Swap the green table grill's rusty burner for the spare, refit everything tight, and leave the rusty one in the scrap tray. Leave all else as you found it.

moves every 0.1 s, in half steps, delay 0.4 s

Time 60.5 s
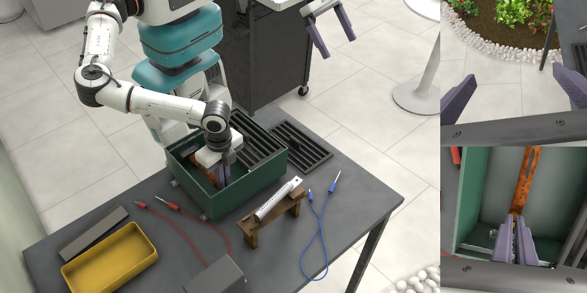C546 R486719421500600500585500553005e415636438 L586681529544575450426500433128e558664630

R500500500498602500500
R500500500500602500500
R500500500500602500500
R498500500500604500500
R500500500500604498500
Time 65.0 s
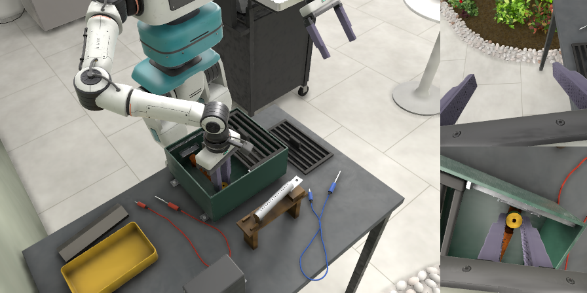C546 R486720422500600500436500423025e414638438 L586681529544575450426500433128e558664630

R504414494500502500500
R517428477500510500500
R532452460502518500500
R541492450500520500500
R541526450500520500500
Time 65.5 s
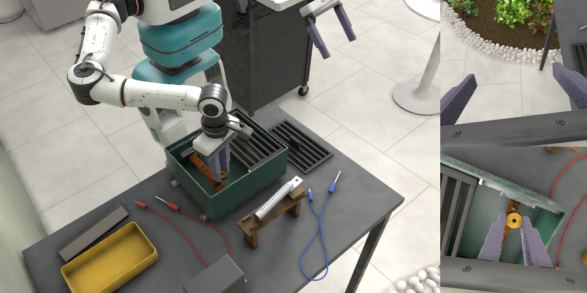C546 R486702421500600500436500423025e413631437 L586681529544574450426500433128e558664630

R535556456500520500500
R528578464498516500500
R517592479
R506598492498502500500
R500600498
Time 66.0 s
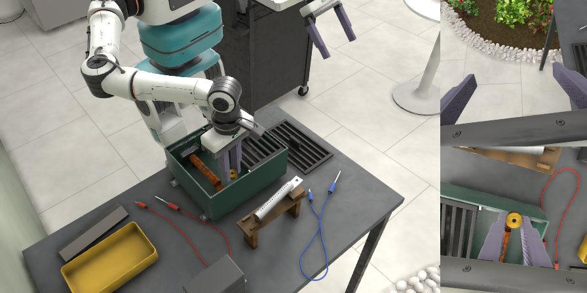C546 R495698410500600501424501435025e427631439 L586681529545575450426500433128e558664630

R500596498
R500578500
R500556500
R500536500
R500522500498500500509
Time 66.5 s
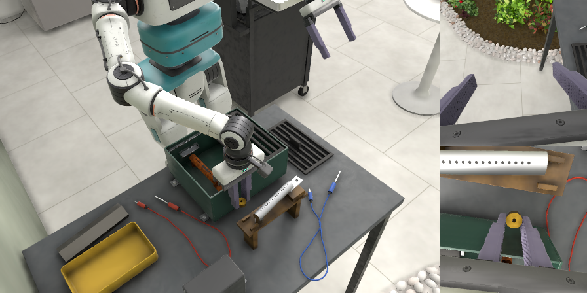C546 R498724406500600501420500440025e435643443 L586681528544574450426500433128e558664630

R500510500
hold
hold
hold
hold
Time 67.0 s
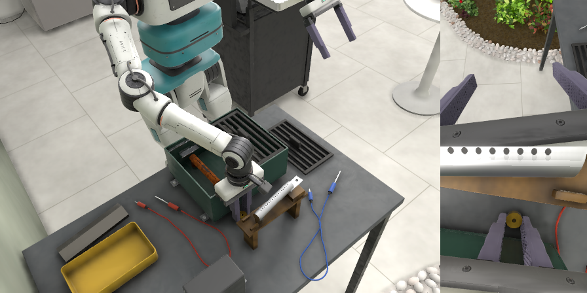C546 R498736406500600500420500440025e437647445 L586681528544574450426500433128e558664630

R500490500
R500474500
R500450500
R500428500
R498412500
R498406502500500500506
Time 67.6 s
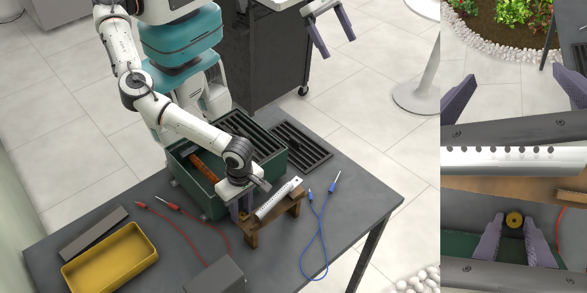C546 R498734406500600499420500440034e436646444 L586681528544575450426500433128e558664630

R496408506
R489416513496500502500
R474436533488498501500
R459456550482498501500e429474486
R448468561478498501500e426474490
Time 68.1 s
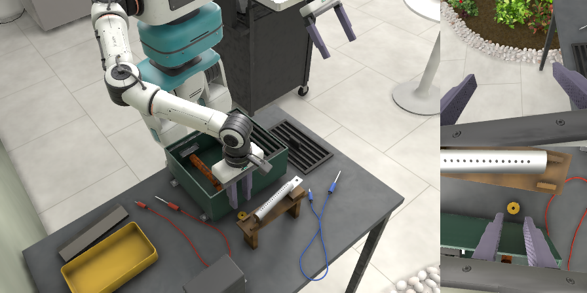C546 R498712406500600499420499440034e430635440 L586681529544574450425500433128e558664630

R446470567476498503500e430482496
R446472571476498503500e448484499
R448474569476498503500e458488502 Le500502498
R452494561478498503500e474502502
R459518552482498501500e486508503
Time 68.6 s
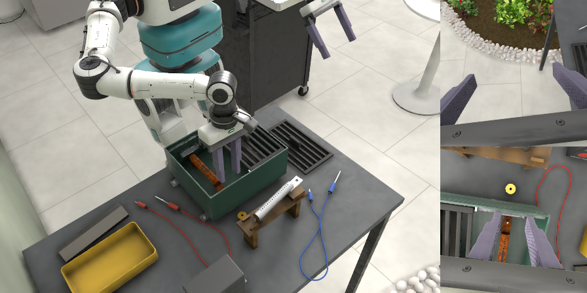C546 R488697418500598483421489439040e412628437 L586681529544575450425500433128e558664630

R472550536488498501500
R485572519494498502500
R496580508
R500576504
R500556502
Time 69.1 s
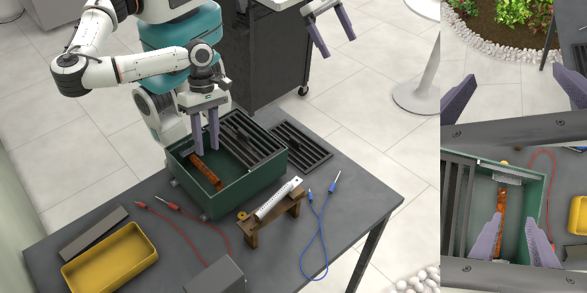C546 R475698436500592461423475442040e405629437 L586681529544575450426500433128e558663630

R500534500
R500516500
hold
R500500500
hold
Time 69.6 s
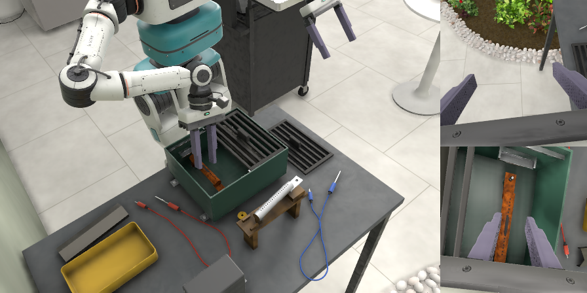C546 R474714437499592460423474442040e406636438 L586681528544575450426500433128e558663630

R500502500
R502510500
R502520500
R500532498
R500538498500502500500
R502532500
R500522500e506502498
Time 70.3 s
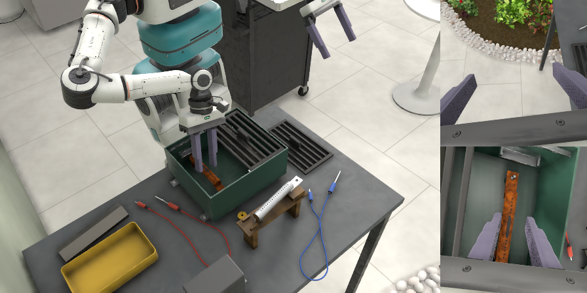C546 R474717437499592461423474441040e406638438 L586681529544574450426500433128e558663630

R500512500e504500498
hold
R500500502500500500460
hold
hold
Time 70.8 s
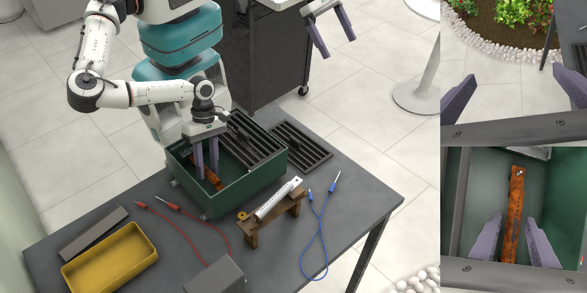C546 R474725436499592460423474442040e408641439 L586681528544575450425500433128e558664630

hold
hold
hold
hold
hold
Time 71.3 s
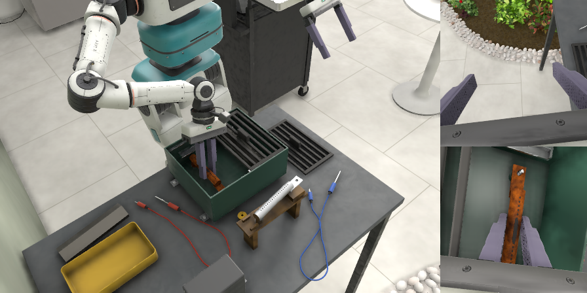C546 R474725437499592460423474442021e408641439 L586681529544574450426500433128e558664630

R500488500
R498476500
R500456498
R500436498
R500414500
R498404500
R496404496500498502500e486454495
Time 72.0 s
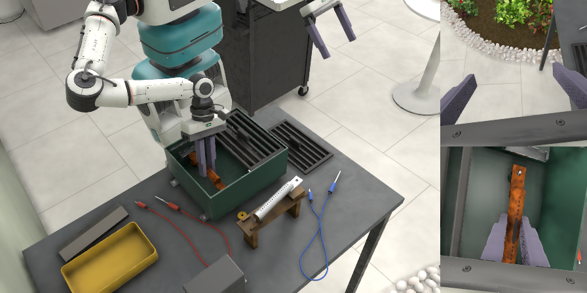C546 R474720437499592460423474442021e407638438 L586681528544575450425500433128e558664630

R491414489500494502500e482458499
R476438473500484502500e452468505
R458466456500476502500
R449496445502470502500
R445520441502466504500
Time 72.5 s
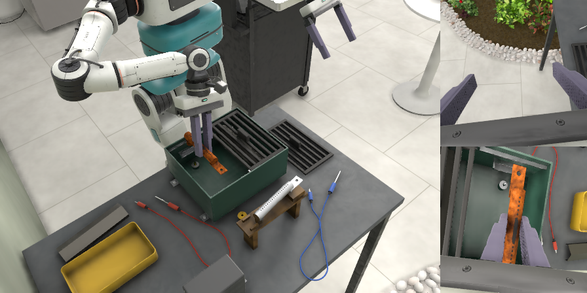C546 R473695436500592460424474440021e403628438 L587681529544575450426500433128e558664630

R443530439500466504500
R443530441500464502500
R441530441500464502500
R441530441500464504500
R443530439500464504500
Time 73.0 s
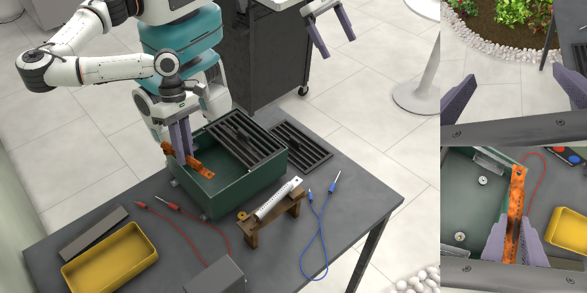C546 R460695421509592463445473421021e379626444 L586681528544574450425500433128e558664630

R443530441500464504500
R441530441500464502500
R441530441500464502500
R441530441500464504500
R443530443500464504500
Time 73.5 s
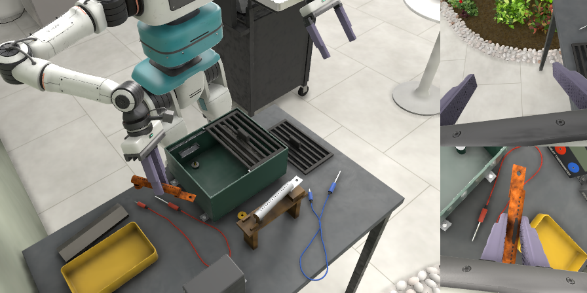C546 R444704404519593468476473407021e363626454 L586681529544574450425500433128e558664630

R443530443500464504500
R443530443500464504500
R443530443500464504500
R441528443500464504500
R445528445500466504500e542512470
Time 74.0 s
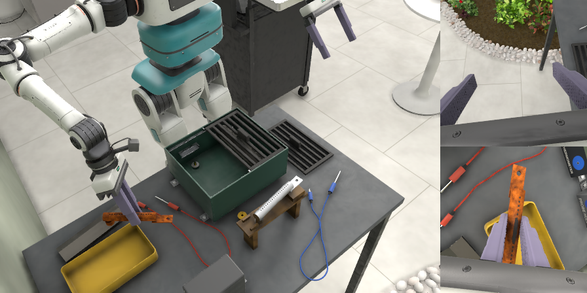C546 R427712387526594476509473404021e361626456 L586681529544574450425500433128e558664630

R451524449500470502500e550512469
R464516464498480502500e537516476
R477510479498488502500e525512485
R489504489498494502500e512506493
hold
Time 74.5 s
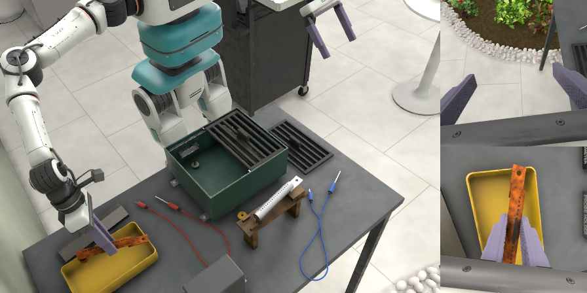C546 R412720372531594486539475412021e372630449 L586681528544574450425500433128e558664630

hold
hold
R498508500
R500518500
R500532502
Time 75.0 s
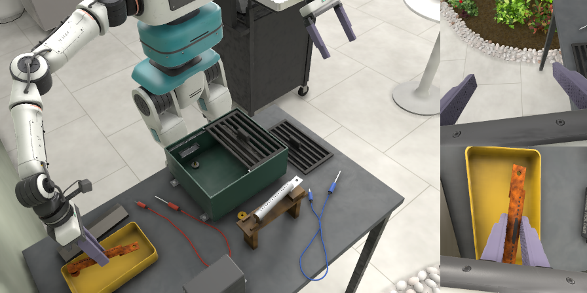C546 R409722369530594487544474414021e375632447 L586681528544574450425500433128e558664630

R500542500502500498500
R500540500
R500530500
R500520500
R500514500500500500519
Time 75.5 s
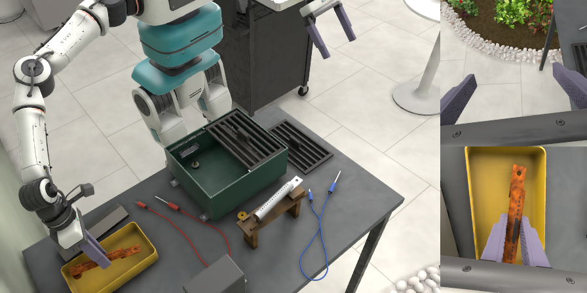C546 R409729369531594488544475414021e378635446 L586681529544574450425500433128e558664630

R500508500
hold
hold
hold
hold
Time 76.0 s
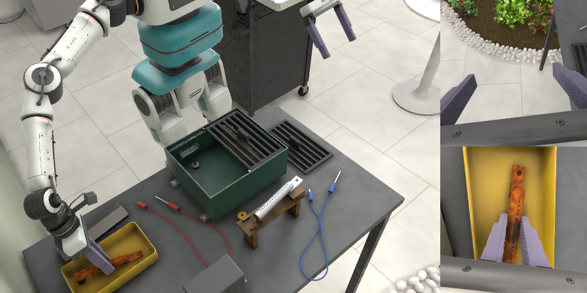C546 R409733369531594488544474414021e381638445 L587681529544574450425500433128e558664630

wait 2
R500492502
R498476502
R498448500
R504428500
R518426505500498500500
R537436510500496500500
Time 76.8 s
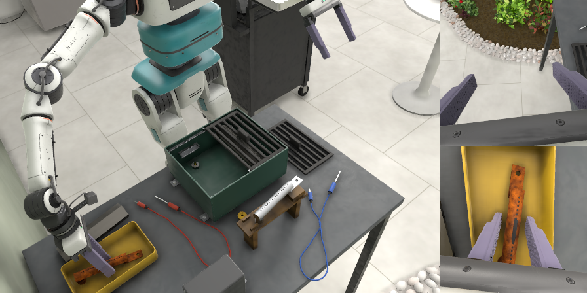C546 R409732369531594488544474414040e379637445 L586681528544575450425500433128e558664630

R563456518500494500500
R585476523502492498500
R597484526502492498500
R599484526502492498500
R599484528502492498500e527492488
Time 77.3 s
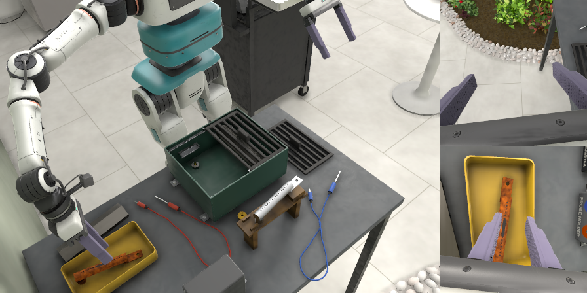C546 R415715371531594488546474415040e373629448 L586681529544574450426500433128e558664630

R597484528500492498500e533492482
R597484526500492498500e537494482
R597486528502490496500
R599484528502490496500
R599484528502492498500
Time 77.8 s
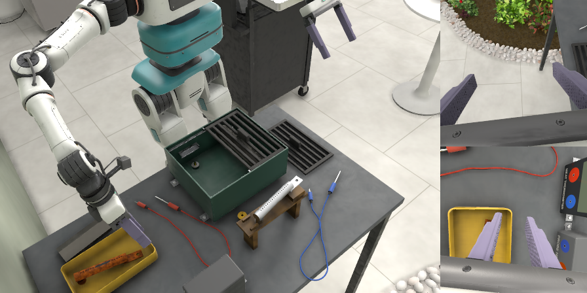C546 R442710378533594492552475418040e380628444 L586681529544575450426500433128e558664630

R597484528502492498500
R597484526500492498500
R597484526500492498500
R597484528502492498500
R597486528502492498500
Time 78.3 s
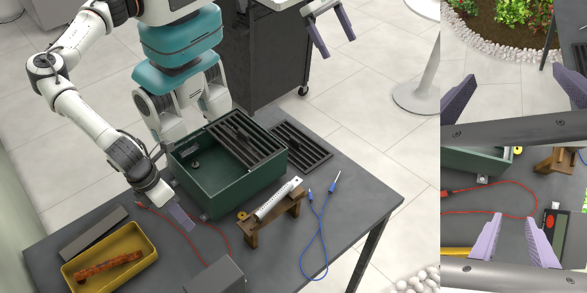C546 R469706386536593497558475423040e394628439 L586681529545574450426500433128e558664629

R599486526500492496500
R599484526500492496500
R595484527500492498500
R589486525500492498500
R579488523500492498500
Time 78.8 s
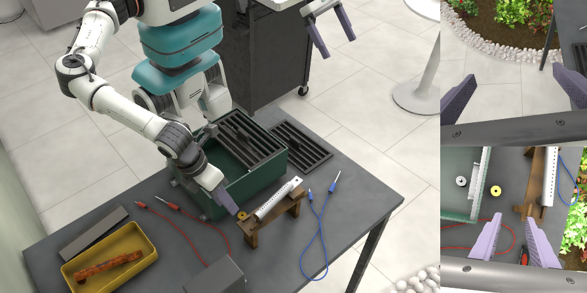C546 R496701393537593501564475427040e414628437 L586681529545575450426500433128e558664629

R555492515
R533494510500498498500
R516496503
hold
R500500500500500500500
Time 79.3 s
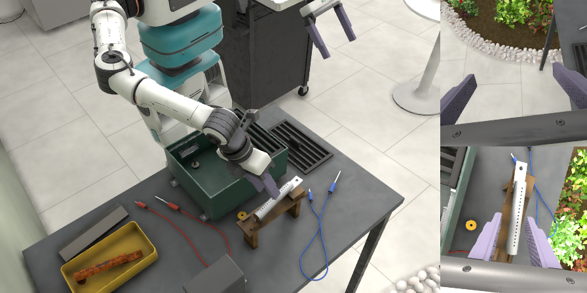C546 R520698400539592505569475432040e434628440 L587681529545575450426500433128e558664629

hold
R500502500
R500510496
R500522496
R502536496500502500500
R502544498
R500538498
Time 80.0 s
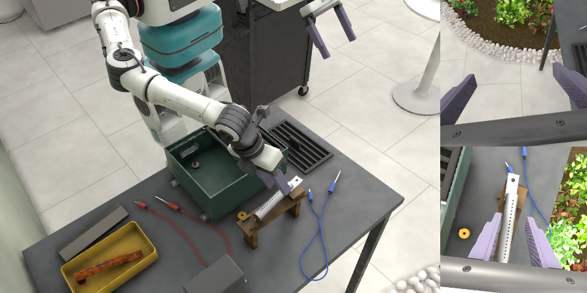C546 R523698401539592505569474432040e436628441 L586681529544574450426500433128e558664629

R500524498
R500512500
hold
hold
R498500500500500500460
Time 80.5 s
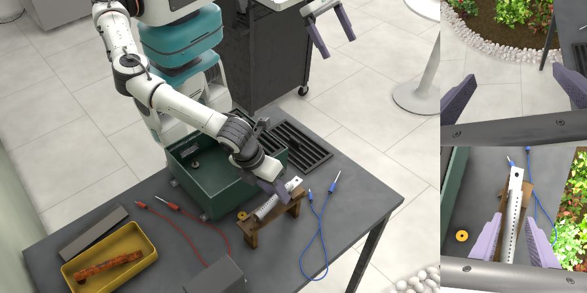C546 R523707400539592505568474432040e438633442 L586681529544575450426500433128e558664629

Re500494500
hold
hold
hold
hold
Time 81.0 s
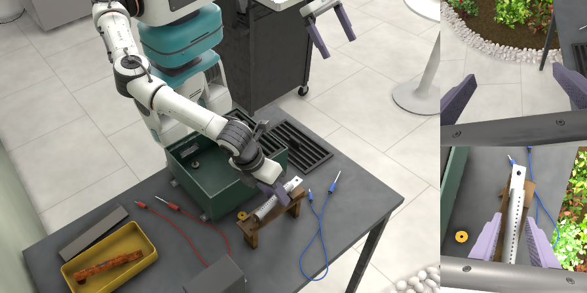C546 R523708400539592504568474432039e438633442 L586681529544574450425500433128e558664630

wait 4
R500504500
hold
hold
R500492500
R500478500
R498452502500502500500
R494436506500508500500
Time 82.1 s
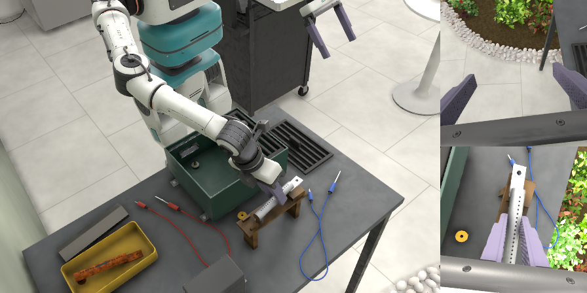C546 R523708400539592504568474432021e438633442 L586681529544574450425500433128e558664630

R481442513500520500500
R471460518500530500500
R467478524500534500500
R466490528500536500500
R466496528502538500500e448472497
